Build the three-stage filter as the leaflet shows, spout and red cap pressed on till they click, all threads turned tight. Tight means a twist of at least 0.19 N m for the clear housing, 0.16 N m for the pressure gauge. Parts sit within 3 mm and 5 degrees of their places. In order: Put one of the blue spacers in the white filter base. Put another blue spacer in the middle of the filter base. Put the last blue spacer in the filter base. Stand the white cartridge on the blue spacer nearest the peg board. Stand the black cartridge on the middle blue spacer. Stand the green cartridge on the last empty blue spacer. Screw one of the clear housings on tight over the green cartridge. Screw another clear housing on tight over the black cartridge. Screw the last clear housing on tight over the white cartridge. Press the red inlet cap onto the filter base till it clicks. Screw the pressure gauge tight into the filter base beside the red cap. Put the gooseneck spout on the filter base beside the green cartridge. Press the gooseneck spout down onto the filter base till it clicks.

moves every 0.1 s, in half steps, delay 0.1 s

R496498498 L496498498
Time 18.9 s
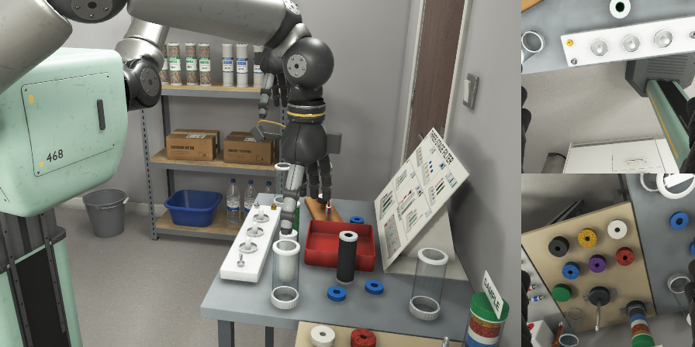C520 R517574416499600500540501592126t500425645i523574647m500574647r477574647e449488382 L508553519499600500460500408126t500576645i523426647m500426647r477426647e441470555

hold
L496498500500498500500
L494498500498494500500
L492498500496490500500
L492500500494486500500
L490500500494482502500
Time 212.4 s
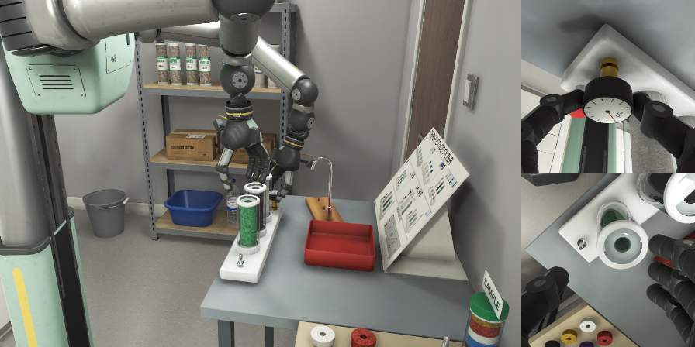C520 R488588482503600503572496570065t500458645i523540647m500540646r477540647e492488413 L510623545466594491528501404033t500526644i523411640m500475646r477417643e482511588

L500498494500560498500
L500496496500528498500i500502501r500502500
Li500505503
Li500506503r500502501
hold
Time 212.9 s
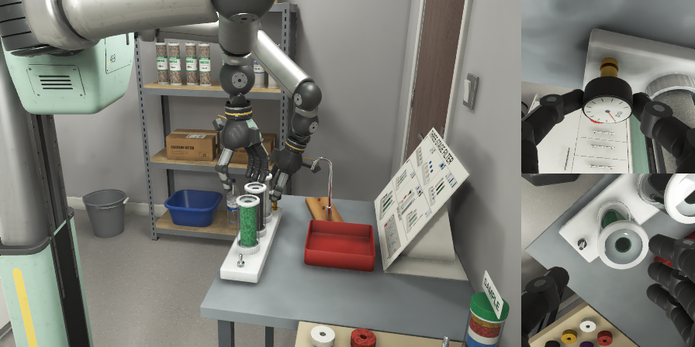C520 R488588482503600503572496570065t500458645i523540647m500540646r477540647e492488413 L510623545465594503492501400033t500526644i523415642m500475646r477421644e487508577

Lt500489497i500499500m500516495r500501500
L500498498500496500500t500499500i500496498m500501500r500500499
L498498498500480500500t500501500m500499500r500499499
L498498500500456498500
L496500502498426500500t500501500
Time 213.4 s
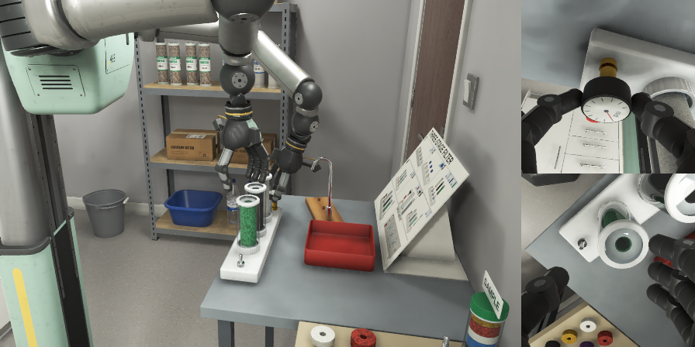C520 R488588482503600503572496570065t500458645i523540647m500540646r477540647e492488413 L510623544465594500503501400038t500527645i523415642m500472647r477422644e486508578

L494500504498400500500t500502500m500501500
L494498506500386500500t500504500m500499500
L492498506500384500500
L492498502498384500500i500497498r500496498
L494498500498384500500t500502500i500490494m500499500r500489494e424526578
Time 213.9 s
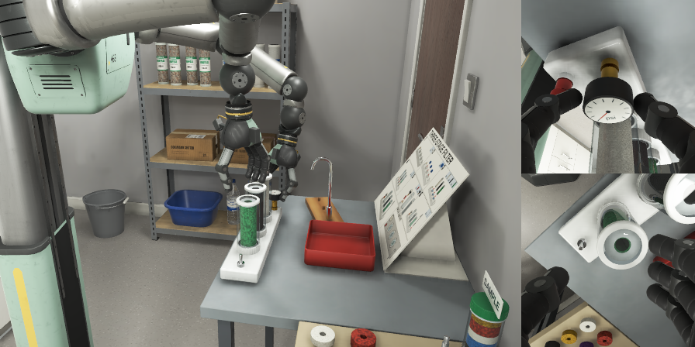C520 R488588482503600503572496570065t500458645i523540647m500540646r477540647e492488413 L509623545481594472584501446042t500530645i523414641m500471647r477421644e473516601

L496498500500394500500i500488491m500499500r500483490
L496498500500410500500i500489492m500499500
L496498498498440500500t500501500i500492494r500491494
L498498498498472500500i500495496r500493495
Li500498498r500494495
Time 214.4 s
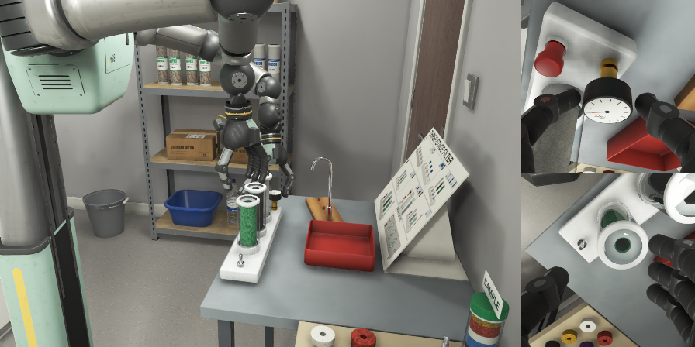C520 R488588482503600503572496570065t500458645i523540647m500540646r477540647e492488413 L509623545507594466598501521044t500532645i523399631m500470647r477403634e457521617

hold
Lr500497498
Li500497497
Lt500499500i500497498m500502500
L496498496t500496500m500505500
L496498494500502500500m500505500
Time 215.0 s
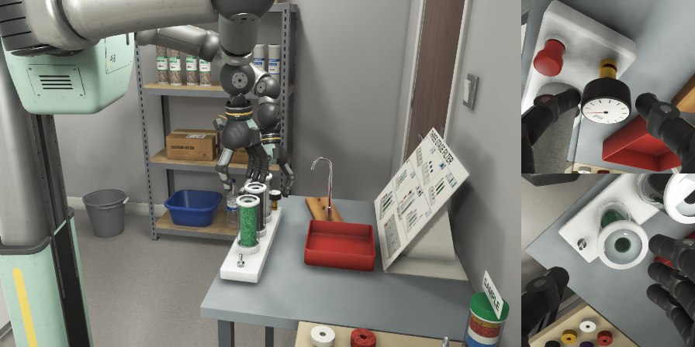C520 R488588482503600503572496570065t500458645i523540647m500540646r477540647e492488413 L509623545507594466597501522045t500532645i523399631m500470647r477397629e456521617

Lt500496500m500505500
Lt500496500m500505500
Lm500507498r500501501
Lt500489497i500505504m500519494r500504503
Lt500481494i500506505m500529488r500506505
L498498498502506500500t500479492i500506505m500531486r500506505
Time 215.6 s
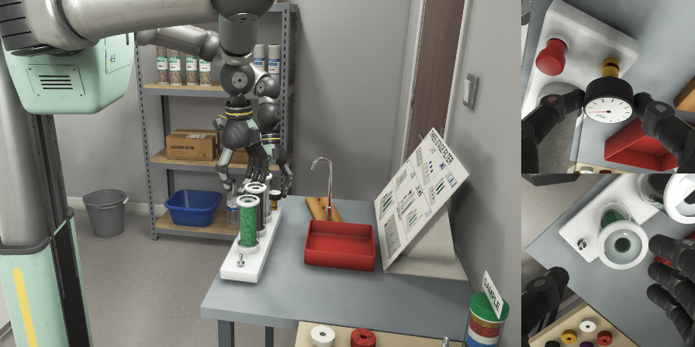C520 R488588482503600503572496570065t500458645i523540647m500540646r477540647e492488413 L509623545507594466598501521035t500528645i523400631m500476646r477400631e456521617

L500498498502530500500t500478492i500506505m500532486r500506505
L502498498500560500500i500506505r500506505
L502498498500588500500i500507505r500507505
L502498496500606498500t500479493i500507504r500506504e578470431
L502498494502614498500i500506504
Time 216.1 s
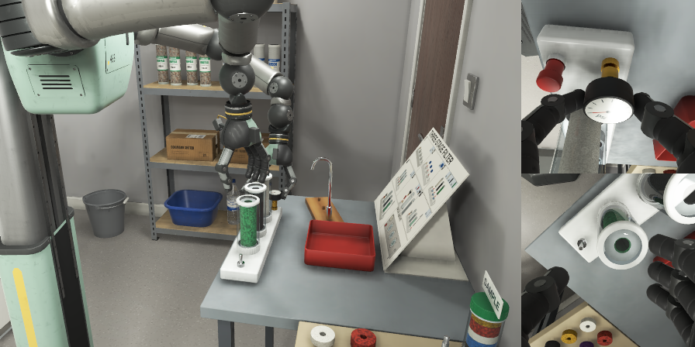C520 R488588482503600503572496570065t500458645i523540647m500540646r477540647e492488413 L509623545489594467596501471033t500527644i523409639m500476646r477409639e464519611

L502498494502618498500i500507504r500504502
L502498492502618500500
L500498492500614498500r500504502
L500498492500598498500i500503501r500505503
L498498492500576498500
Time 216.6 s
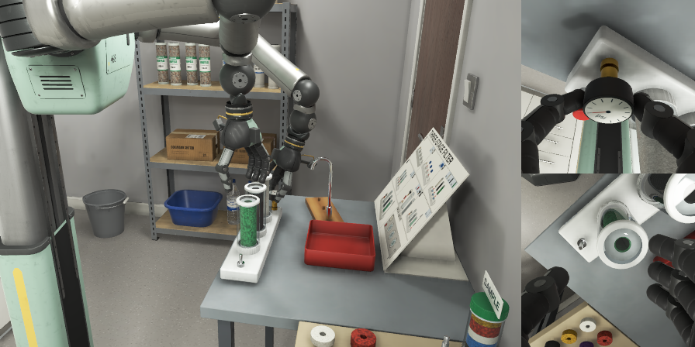C520 R488588482503600503572496570065t500458645i523540647m500540646r477540647e492488413 L510623545466594493520500402033t500526644i523417643m500476646r477415642e483511586

L498498494500544498500i500503501r500504502
Li500503501r500501500
L498498496500502500500
Lr500502500
hold
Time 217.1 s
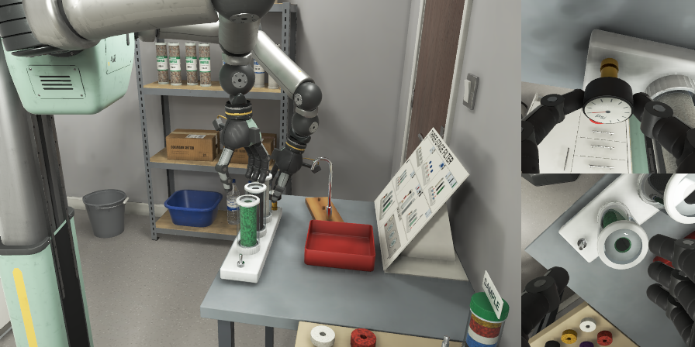C520 R488588482503600503572496570065t500458645i523540647m500540646r477540647e492488413 L510623545465594503493501400033t500526644i523422645m500476646r477419644e487508577

Lt500484495m500525491r500502501
Lt500495499m500509498r500499500
L498498496500492498500t500501500m500501500r500498499
L498498498500468498500m500500499
L496498500498442500500t500501500m500500499
L494500504498414500500t500501500r500499500
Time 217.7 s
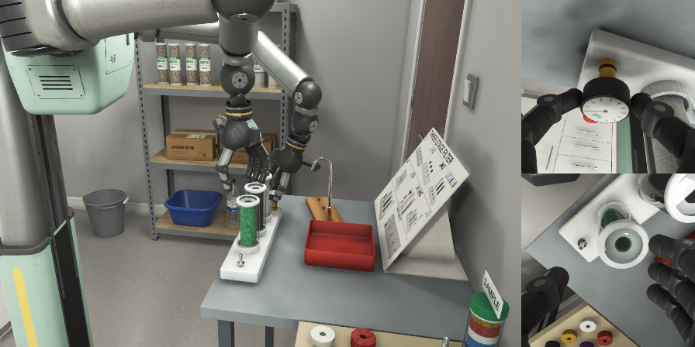C520 R488588482503600503572496570065t500458645i523540647m500540646r477540647e492488413 L510623544466594498509501400038t500527645i523422645m500472647r477420644e486509579

L494500504500394500500t500503500m500499500
L492500504500384500500t500504500m500499500
L492498504498384500500t500503500m500498500
L494498504498384500500i500493497r500494497
L494498502498388500500t500502500i500484492r500487492e430522568
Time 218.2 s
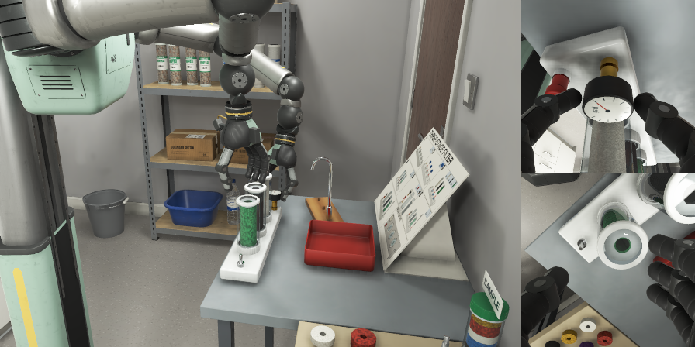C520 R488588482503600503572496570065t500458645i523540647m500540646r477540647e492488413 L509623545484594470589500454043t500531645i523422645m500470647r477419644e471517604

L494498500498402502500i500484490r500487491
L496496498498422502500i500486490r500488491
L498498498500456500500i500492493r500490493
Li500491492
Lr500496497
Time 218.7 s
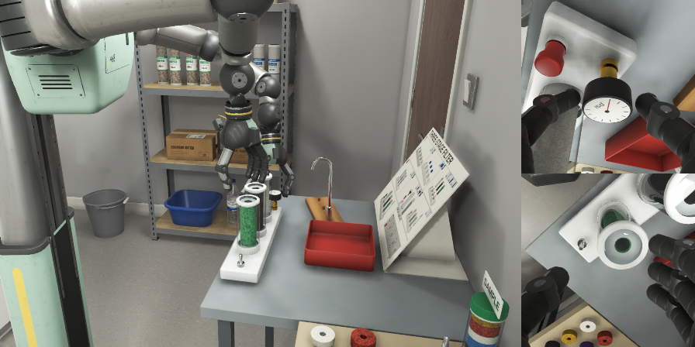C520 R488588482503600503572496570065t500458645i523540647m500540646r477540647e492488413 L509623545507594466598501521045t500532645i523404635m500470647r477400631e457521617

Li500493494
Li500493494r500499499
Li500496496
L496498496t500497500i500498498m500503500
Lt500496500m500505500
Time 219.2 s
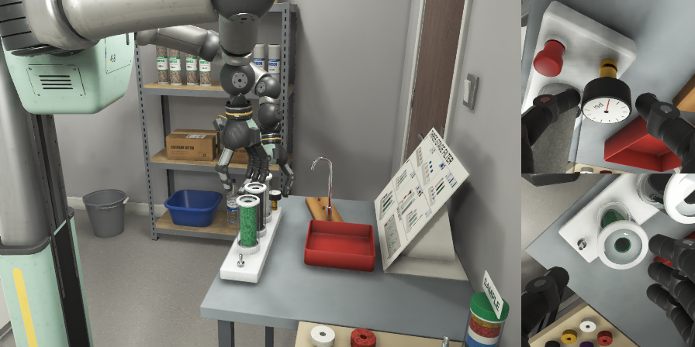C520 R488588482503600503572496570065t500458645i523540647m500540646r477540647e492488413 L509623545507594466598501521045t500532645i523398630m500470647r477398629e457521617

L498498494t500496500
L498498496t500496500m500505500
Lt500496500m500500501
Lt500498500m500505499
Lt500490497i500504504m500518494r500504503
Lt500482494i500506505m500529488r500506505
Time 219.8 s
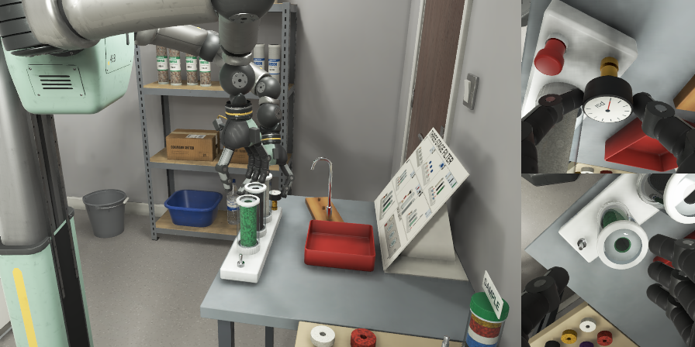C520 R488588482503600503572496570065t500458645i523540647m500540646r477540647e492488413 L509623545506594466598501521036t500528645i523398629m500474647r477398629e457521617

L498498498500516500500t500479493i500506505m500531487r500506505
L500498498500544500500t500479493i500506505m500531487r500506505
L502498498502574500500i500506505r500506505
L502498496502598500500i500507505r500507505
L504498496500612500500r500507504
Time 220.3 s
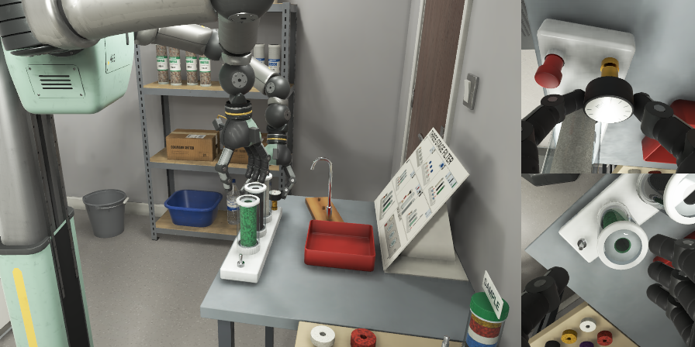C520 R488588482503600503572496570065t500458645i523540647m500540646r477540647e492488413 L509623545492594467598501479033t500527644i523406637m500476646r477407637e462520613

L504498494500616498500
L502498492502616498500i500504502m500531487r500505503e581466393
L502498492502616498500i500504503r500507504
L500498492500606498500i500505503
L500498492500590498500
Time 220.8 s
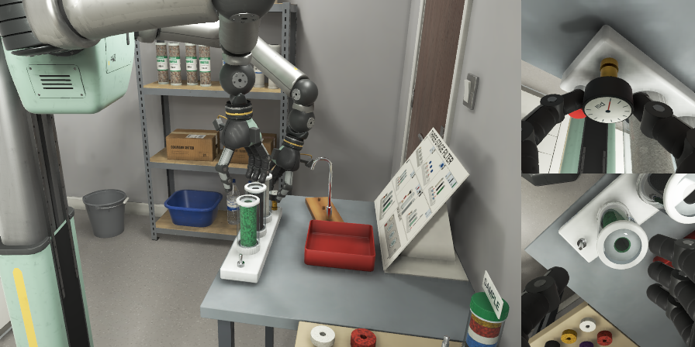C520 R488588482503600503572496570065t500458645i523540647m500540646r477540647e492488413 L510623545467594490529501404033t500526644i523413641m500476646r477417643e482512589

L500498494502560500500i500500499r500503501
L498498496502528500500i500500499
L498498496i500502501r500502501
Li500505503m500532486r500502501
hold
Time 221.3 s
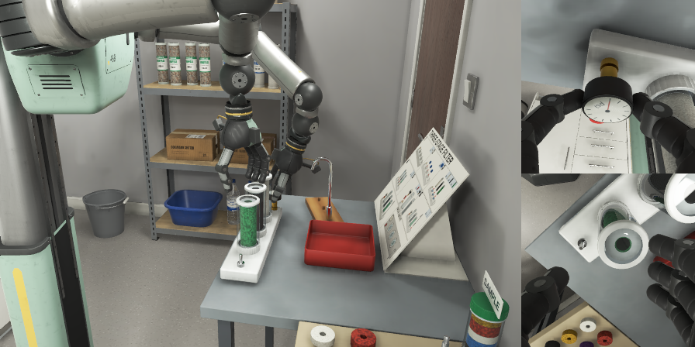C520 R488588482503600503572496570065t500458645i523540647m500540646r477540647e492488413 L510623545465594504493501400033t500526644i523418643m500475646r477421645e487508577

Lt500490497i500501500m500517495r500501500
L498498496498498498500t500499500i500497498m500500501r500499499
L498498498498482498500t500501500m500499500
L498498500500456500500
L496500502500428500500t500502500m500501499r500499500
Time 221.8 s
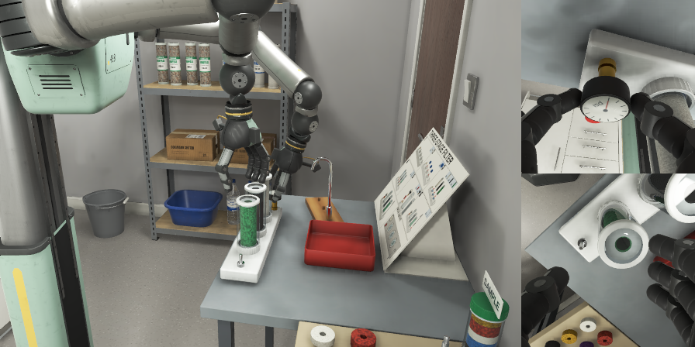C520 R488588482503600503572496570065t500458645i523540647m500540646r477540647e492488413 L510623544466594500502501400038t500527645i523417643m500472647r477421644e486509578

L496500504500402500500
L492500506498388500500t500504500m500499499
L492498506498384500500
L494496504498384500500i500498499m500498500r500499499
L494498502500382500500t500502500i500490494r500488493e424526578
